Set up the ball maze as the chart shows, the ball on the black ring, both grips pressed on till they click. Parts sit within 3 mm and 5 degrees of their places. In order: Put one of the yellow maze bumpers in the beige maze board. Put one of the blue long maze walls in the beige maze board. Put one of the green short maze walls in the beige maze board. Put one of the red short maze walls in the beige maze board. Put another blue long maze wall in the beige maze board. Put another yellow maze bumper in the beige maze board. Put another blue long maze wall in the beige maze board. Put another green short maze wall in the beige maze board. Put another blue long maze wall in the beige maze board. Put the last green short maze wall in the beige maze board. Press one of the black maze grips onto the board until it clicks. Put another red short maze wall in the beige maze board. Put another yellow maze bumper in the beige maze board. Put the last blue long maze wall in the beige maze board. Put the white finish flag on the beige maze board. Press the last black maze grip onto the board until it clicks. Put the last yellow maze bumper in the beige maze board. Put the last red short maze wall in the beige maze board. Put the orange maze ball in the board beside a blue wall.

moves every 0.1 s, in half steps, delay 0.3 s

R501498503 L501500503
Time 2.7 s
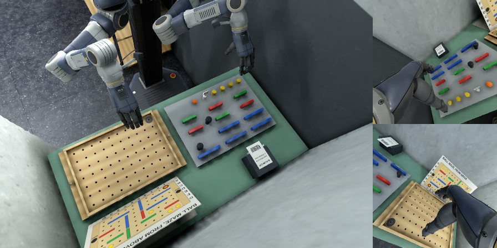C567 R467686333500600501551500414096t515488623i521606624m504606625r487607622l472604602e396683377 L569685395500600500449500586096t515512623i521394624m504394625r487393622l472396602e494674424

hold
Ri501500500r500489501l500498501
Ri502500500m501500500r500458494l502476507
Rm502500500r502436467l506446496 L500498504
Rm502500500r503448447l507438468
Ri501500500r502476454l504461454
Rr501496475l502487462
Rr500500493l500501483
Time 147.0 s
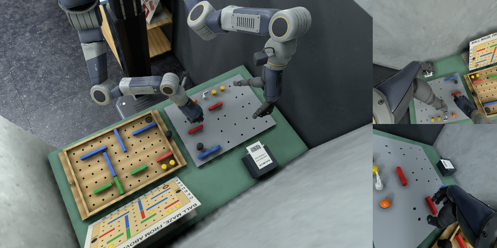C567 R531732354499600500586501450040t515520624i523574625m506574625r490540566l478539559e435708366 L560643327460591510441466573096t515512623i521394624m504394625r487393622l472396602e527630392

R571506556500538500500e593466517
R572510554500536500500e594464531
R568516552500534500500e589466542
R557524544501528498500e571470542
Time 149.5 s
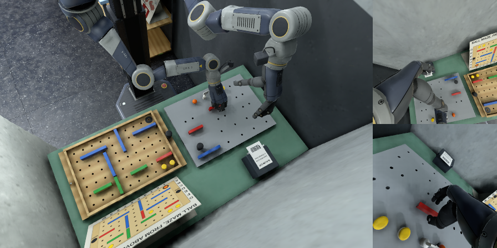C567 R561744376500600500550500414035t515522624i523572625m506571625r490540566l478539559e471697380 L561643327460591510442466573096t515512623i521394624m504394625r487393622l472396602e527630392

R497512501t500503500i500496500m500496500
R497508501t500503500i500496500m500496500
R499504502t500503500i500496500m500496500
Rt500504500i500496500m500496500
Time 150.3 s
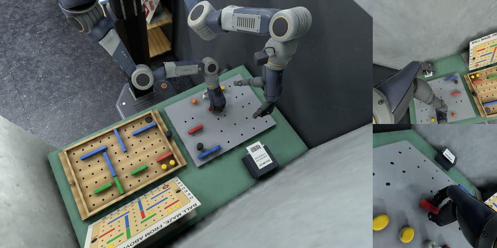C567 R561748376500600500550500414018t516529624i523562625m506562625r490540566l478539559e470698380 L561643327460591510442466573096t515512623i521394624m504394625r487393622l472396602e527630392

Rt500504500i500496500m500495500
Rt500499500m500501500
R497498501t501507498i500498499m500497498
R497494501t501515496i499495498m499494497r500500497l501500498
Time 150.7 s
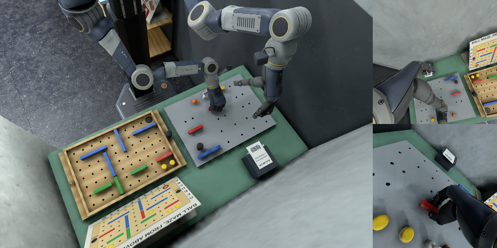C567 R561748375501600500550499414012t515531625i524558625m507558626r490540566l478539559e470698380 L561643327460591510442466573096t515512623i521394624m504394625r487393622l472396602e527630392

R497486501t502520493i498493497m499491496
R497470501i498492497r500500497l501500497
R495458497500498500500t502518494i498491497m499490496r500500497
R481450489500494500500l501500498
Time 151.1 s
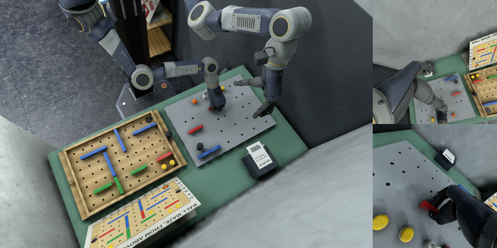C567 R561747375500600500550500414009t515534624i524558625m506558625r490540564l479539558e470698380 L561643327460591510442466573096t515512623i521394624m504394625r487393622l472396602e527630392

R465448477500486500500r500500497l500500498
R445452463500478500500e443516451
R428460451500470500500r500500497l500500498
R416468443501466503500
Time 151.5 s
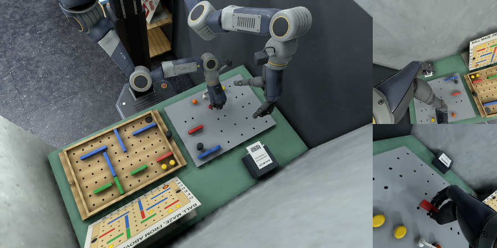C567 R557737373501600500555499416009t515534624i523558625m505557625r490540561l479539555e466699376 L561643327459591510442466574096t515512623i521394624m504394625r487393622l472396602e527630392

R411476440501462503500t501518494r500501498l500501498
R411484440500462500500
R411490440500462500500e403522485
R412492439499462502500r500501499l500501499
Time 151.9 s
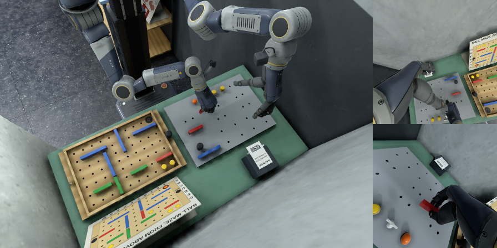C567 R540730361500600500574500433009t515534624i523558625m505557625r490540558l479540553e447705367 L560643327460591510442466573096t515512623i521394624m504394625r487393622l472396602e527630392

R413494437499462502500
R412498439500462500500
R410498438500460500500r499501499l500501499
R410500438499460502500
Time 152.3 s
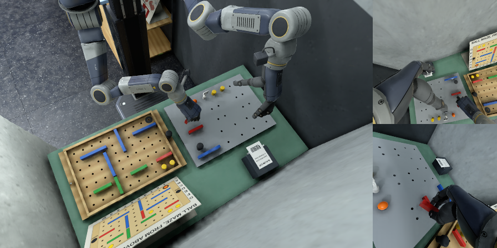C567 R521728347500600500590500456009t515534624i523558625m505557625r490541557l478541552e427710366 L560643327460591510442466573096t515512623i521394624m504394625r487393622l472396602e527630392

R412500439499462502500e447484486
R412500439501462503500
R412500439502462501500
R414502439500462500500
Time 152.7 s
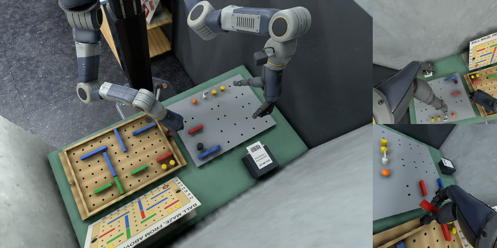C567 R502728333501600500599499484009t515534624i523558625m505557625r490542556l478542551e413709366 L560643327460591510442466573096t515512623i521394624m504394625r487393622l472396602e527630392

R414504439499460502500
R412506439499460502500
R413510441500462500500
R413516441500462500500
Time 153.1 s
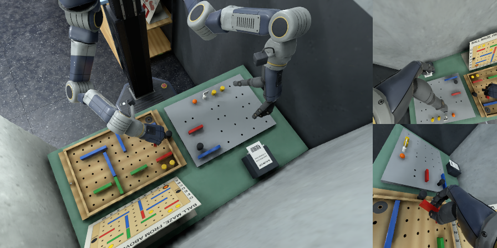C567 R482729319500600500599500513009t515534624i523558625m505557625r490542556l478542551e405704362 L560643327460591510441466573096t515512623i521394624m504394625r487393622l472396602e527630392

R418522444500464500500e492454461
R435530454499470502500e498460466
R453536469499478502500t500518494r500501500e507474477
R476532486e508488488
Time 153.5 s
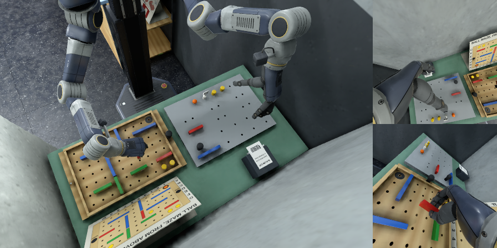C567 R464733306501600501591499540009t515534624i523558625m505557625r490542556l478542551e401696355 L560643327460591510441466573096t515512623i521394624m504394625r487393622l472396602e527630392

R491524496497496501500
R499512502
R501504503
hold
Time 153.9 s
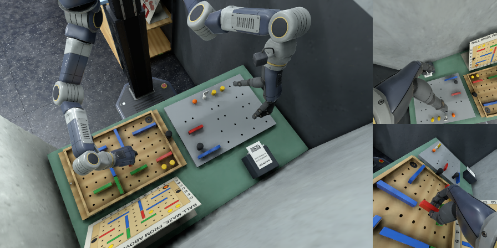C567 R457740301501600501587499550009t514534624i523558625m505557626r490543556l478542551e402693352 L560643327460591510441466573096t515512623i521394624m504394625r487393622l472396602e527630392

hold
hold
R500498504
hold
hold
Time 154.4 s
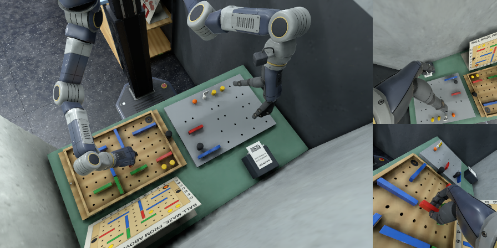C567 R457740301500600500587500550009t514534624i523558625m505557626r490543556l478542551e402693353 L560643327460591510441466573096t515512623i521394624m504394625r487393622l472396602e527630392

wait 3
R503498504
hold
R502498505
hold
hold
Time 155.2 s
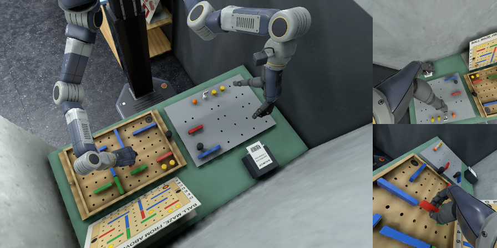C567 R457740301500600500587500550009t514534624i523558625m505557626r490543556l478542551e402693353 L560643327460591510441466573096t515512623i521394624m504394625r487393622l472396602e527630392

R501512503504498497500
R500526504505494494500
R500524504
R501514503
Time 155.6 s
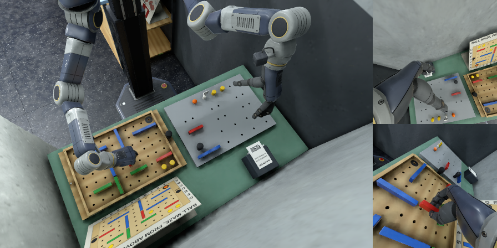C567 R457741301500600500587499550009t514534624i523558625m505557626r490543556l478542551e403694353 L560643327460591510441466573096t515512623i521394624m504394625r487393622l472396602e527630392

R501512503
R501514503
R501508503
hold
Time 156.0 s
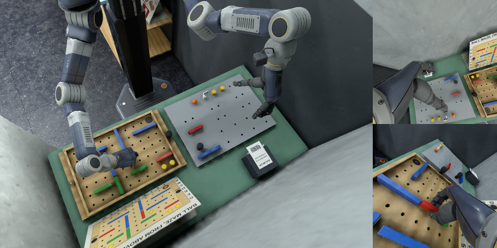C567 R457746302503600503585496552009t514534624i523558625m505557626r490543556l478542551e404694353 L560643327460591510441466573096t515512623i521394624m504394625r487393622l472396602e527630392

hold
R501500503t500509498i500495499m500495498
R500502504t499500500i500499500m500499500
Rt500499500i500502500m500502500
R499498502t500498500i499503500m500503500
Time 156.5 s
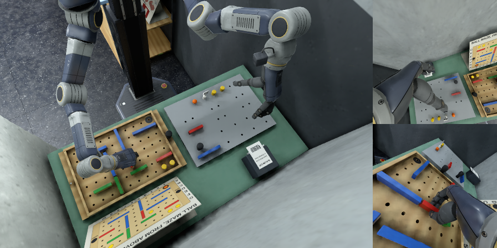C567 R457748302503600502585496552009t514533624i523558625m505557626r490543556l478542551e405694353 L560643327460591510441466573096t515512623i521394624m504394625r487393622l472396602e527630392

R499492502t500497500i500504500m500504500
R501480503t501492500i500508500m500510500r500499502l500499501
R502464505t501489500i501513500m500514500r500500504l501497503
R506450510t501492500r500499504l500499504
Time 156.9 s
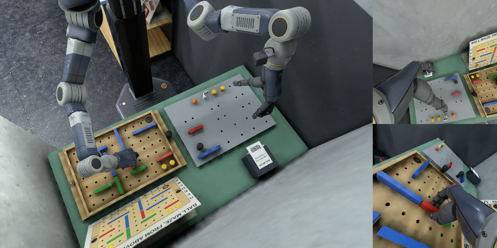C567 R457748302503600502585496552014t514531625i523560626m505560626r490543556l478542551e405694353 L560643327460591510441466573096t515512623i521394624m504394625r487393622l472396602e527630392

R521440521500504500500m501506500r500497504l500499503
R540436537500506500500r500497504l501499505
R558448556500508500500r500499505e499514513
R572464567500510500500l501499504e506520516
